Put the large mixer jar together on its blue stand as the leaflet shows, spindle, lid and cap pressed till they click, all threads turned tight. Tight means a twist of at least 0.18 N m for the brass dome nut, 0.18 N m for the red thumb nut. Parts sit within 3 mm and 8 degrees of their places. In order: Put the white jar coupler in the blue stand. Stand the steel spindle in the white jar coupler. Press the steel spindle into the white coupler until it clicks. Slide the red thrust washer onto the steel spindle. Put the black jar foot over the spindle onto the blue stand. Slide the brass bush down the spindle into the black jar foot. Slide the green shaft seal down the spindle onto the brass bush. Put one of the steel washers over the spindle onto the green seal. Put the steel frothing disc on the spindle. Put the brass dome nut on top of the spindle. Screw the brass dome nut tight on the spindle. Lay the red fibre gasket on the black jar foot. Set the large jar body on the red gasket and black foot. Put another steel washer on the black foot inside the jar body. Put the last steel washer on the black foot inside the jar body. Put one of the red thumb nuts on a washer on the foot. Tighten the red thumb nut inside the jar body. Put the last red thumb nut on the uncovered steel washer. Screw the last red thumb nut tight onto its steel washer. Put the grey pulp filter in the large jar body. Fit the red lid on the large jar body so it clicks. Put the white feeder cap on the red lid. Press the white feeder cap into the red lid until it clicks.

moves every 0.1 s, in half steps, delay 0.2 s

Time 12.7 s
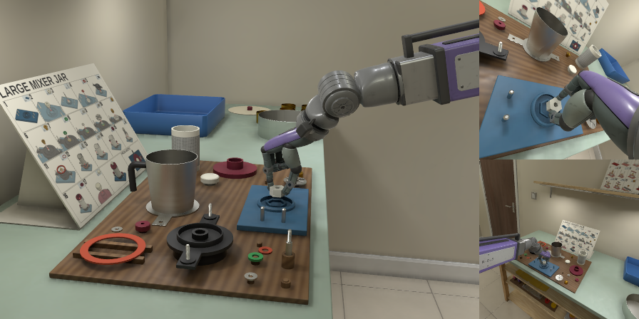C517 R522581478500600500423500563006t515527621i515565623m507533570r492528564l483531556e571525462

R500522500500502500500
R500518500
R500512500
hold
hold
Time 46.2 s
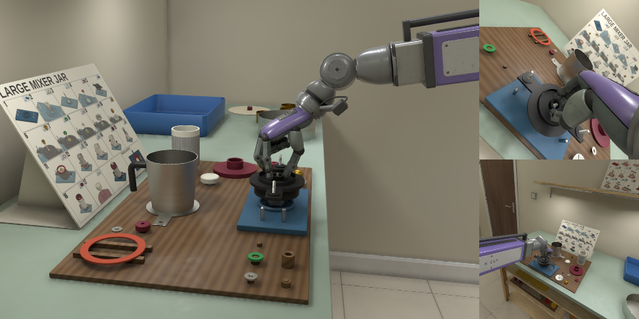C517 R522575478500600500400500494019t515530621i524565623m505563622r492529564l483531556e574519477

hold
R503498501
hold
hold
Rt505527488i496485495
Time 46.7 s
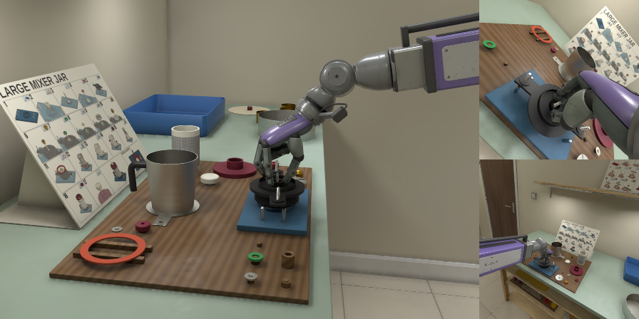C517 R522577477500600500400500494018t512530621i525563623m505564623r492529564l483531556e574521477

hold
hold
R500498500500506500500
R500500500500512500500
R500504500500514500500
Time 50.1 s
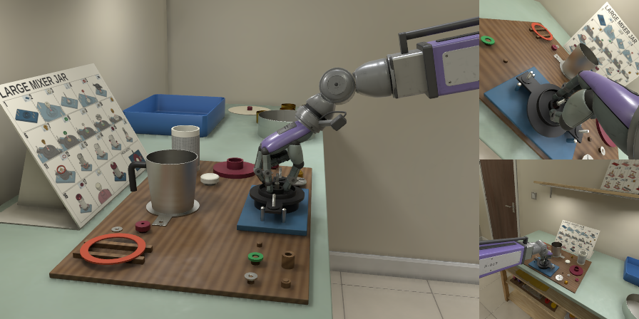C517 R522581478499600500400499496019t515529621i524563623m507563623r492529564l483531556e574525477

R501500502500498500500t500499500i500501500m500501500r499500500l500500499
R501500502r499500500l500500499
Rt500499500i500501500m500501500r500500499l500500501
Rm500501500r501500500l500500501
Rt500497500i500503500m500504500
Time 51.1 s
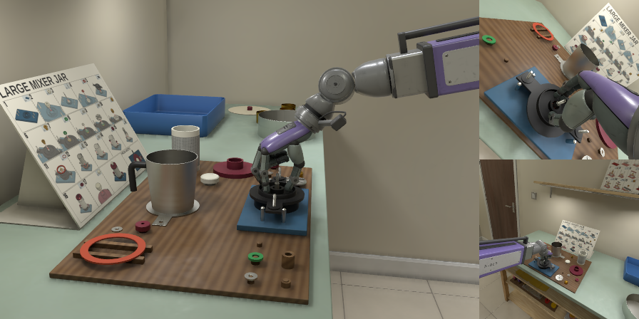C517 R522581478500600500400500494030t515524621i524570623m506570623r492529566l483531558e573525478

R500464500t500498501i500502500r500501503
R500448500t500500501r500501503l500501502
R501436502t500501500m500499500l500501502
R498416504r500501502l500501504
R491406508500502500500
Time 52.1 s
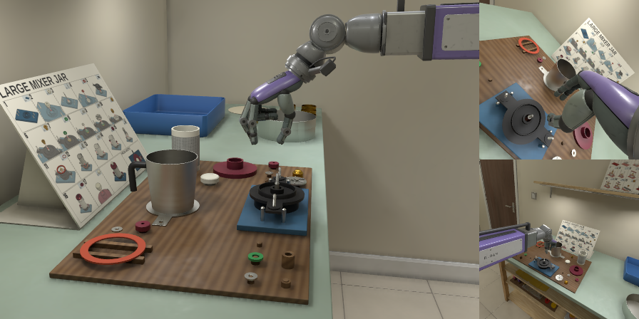C517 R514557483500600500400500497038t515521622i523574623m506574623r492531579l482532570e566505482

R413542565501510502500
R415542564501510502500
R415542564501510502500
R414542567501510502500
R416542566501510502500
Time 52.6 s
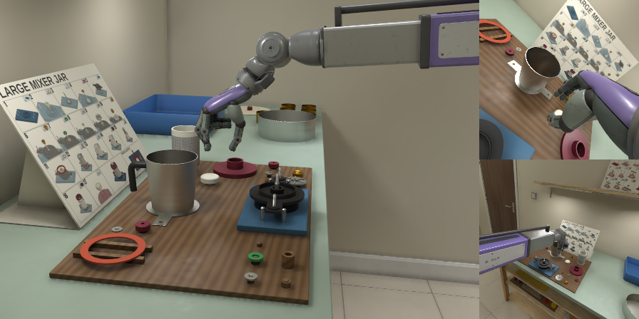C517 R492566499500600499400500505038t515521622i523574623m506574623r492531579l482532570e542514496

R418544562501508502500
R424544556501508502500
R445540544501506502500
R468532525501504502500
R490518511
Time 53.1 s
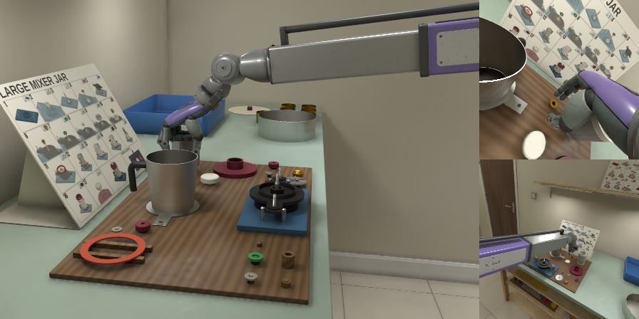C517 R469578516501600499401501513038t515521622i523574623m506574623r492531579l482532570e518524510

R499506503
hold
hold
hold
hold
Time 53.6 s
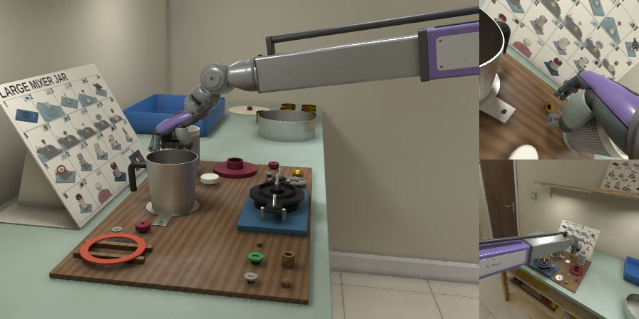C517 R463584521500600500401500516038t515521622i523574623m506574623r492531579l482532570e514529512

hold
R501510497
R501522497t500502500i500496500m500498500
R501526497t500505500i500493500m500495500
R502522499t500505500i500493500
R503512501t500505500i500493500m500495500
Rt500505500i500493499m500495500
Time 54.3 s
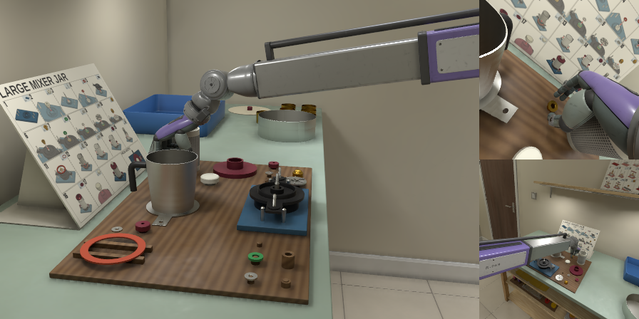C517 R462587521500600500401500516035t515522622i523572623m506573623r492531579l482532570e514533512

Rt500505500i500493499m500495500
Rt500502500i500497500m500495500
Rt500500499i500501500m500495500
Rm500495500
Rm500495500
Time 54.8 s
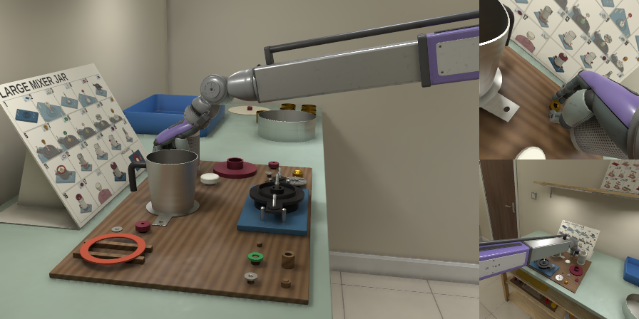C517 R462590521500600500401500516021t515528623i524563623m506564623r492531579l482532570e514534512

Rt501507499i500496499m500499499r500500499
Rt501511498i499495499m500499499r500499496l501499497
Rt500508498m500500499l501499496
R502494499t500508498i499495499m500497498r500499496
R503480498t501508498i499494499m499496498r500499496l501499496
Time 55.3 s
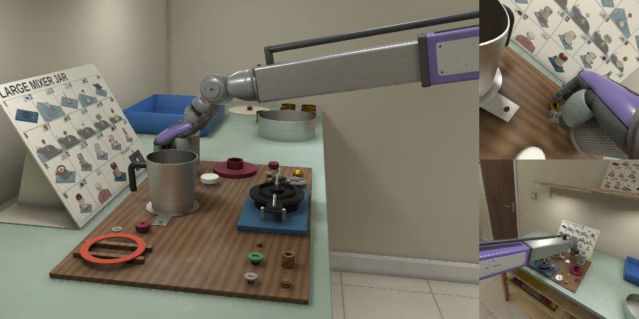C517 R462590521500600500401500516019t515528622i524563623m507561623r492531578l482532570e514534512

R510466494r500499496l501500496
R537458476r500499496l501500496
R563458456500498500500t501509498r500499496l501500496
R579460445500496500500r500499496l501500496
R586462438500496500500t501510497r500499496
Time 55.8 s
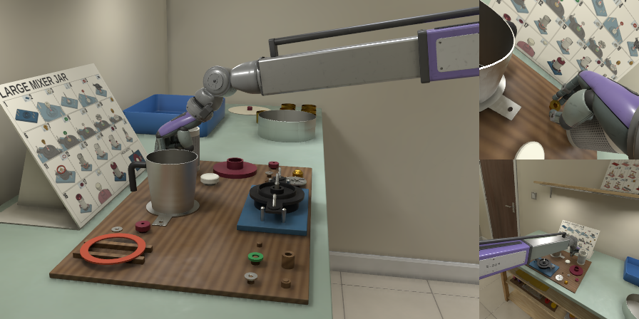C517 R466584518500600500401500516018t515529622i523562623m506561622r492530572l483531563e517529509

R588464437500496500500t501511497i499494499m500496499r500499496l500500497
R590466436499496498500t501513496m500495498r500500496
R591466438499496498500i499493498
R591466438499496498500r500500497
R590468436499496498500t501512496r500500497
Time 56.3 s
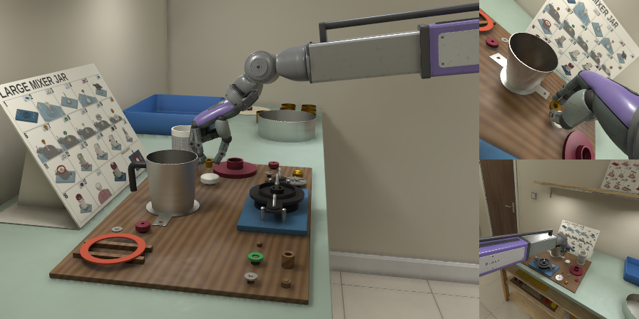C517 R488574502499600500401499512017t515529622i523562623m506561622r492528567l483531558e541520495

R588470437499496498500
R588472437499496498500
R582478443499496498500
R564488455
R543498470500498500500
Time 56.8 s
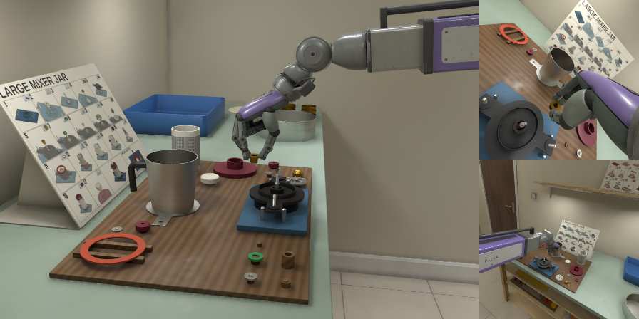C517 R512566484500600500400500509017t514529622i524562623m506561622r492528564l483531557e565512480

R521502485
Rt501508498i499495499m501497499
hold
Rm500497499r499501499
hold
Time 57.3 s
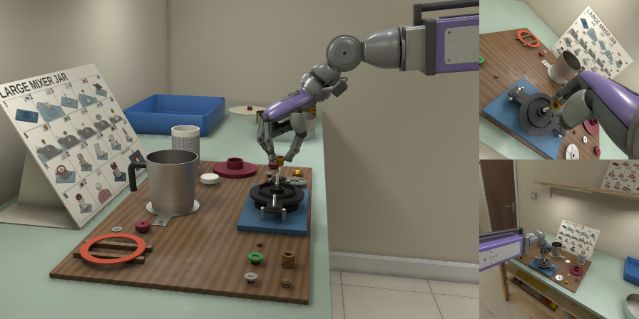C517 R523564477500600501400499508017t514529622i524562623m506561622r492528564l483531557e575511474

hold
hold
hold
hold
R499508503
R497514502
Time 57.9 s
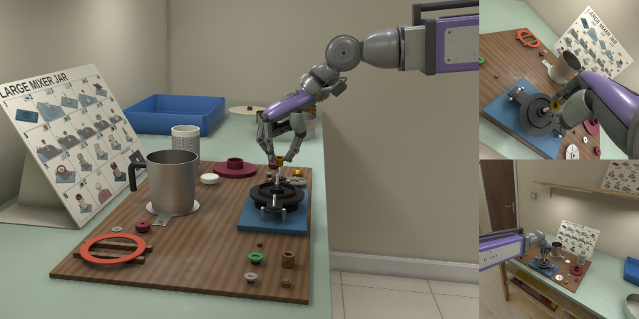C517 R522565477500600500400500508018t514529622i524562623m506562623r492529565l483531557e575511474

R498510501
R501504502
R501512502
R501526502
R502534499
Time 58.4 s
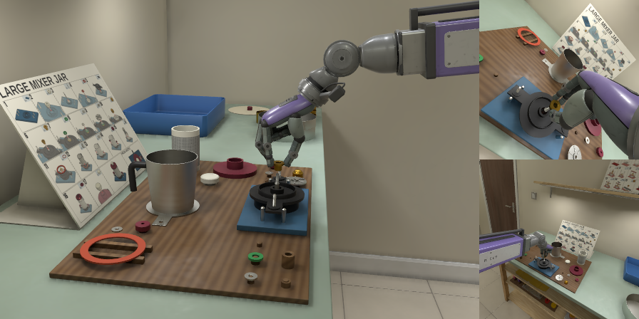C517 R522567477500600500400500507018t514529622i524562623m506562623r492529565l483531557e574513474

R503534501
R501528502
R501522502
R501510502
hold
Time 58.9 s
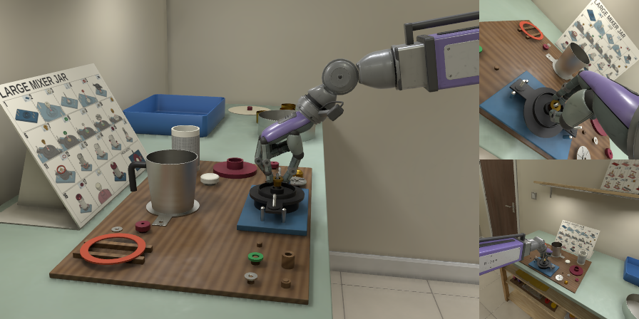C517 R522576477500600500400500508018t514529622i524562623m506562623r492529565l483531557e574520474

hold
R503498501500498500500t501506498i499496499m500498499r500500499
Rt500502500i500499500m500499500
Rt500499500i500501500m500501500r499500500
R500496500r499500500
R502486499502500499500t500499500i500501500m500501500r500500499
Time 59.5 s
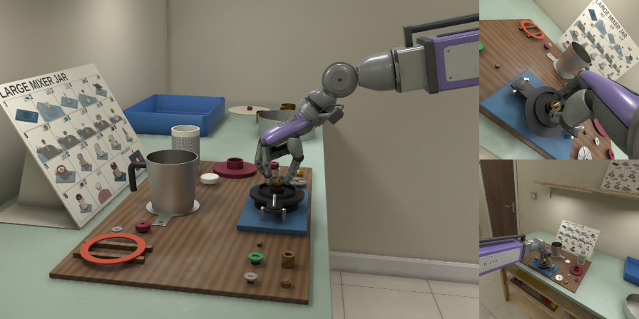C517 R522577477500600500400500507018t514529622i524563623m506562623r492529565l483531557e574521474

R503472501504500500500t500499500i500501500m500501500r500500499
R503464501507502500500t500498500i500502500m500503500r500500501l500500501
R503466501507502500500t500499500i500503500m500504500r500500503l500500502
R503480501t501500500r500499506l500501509
Rt501501500r500502509l500500506
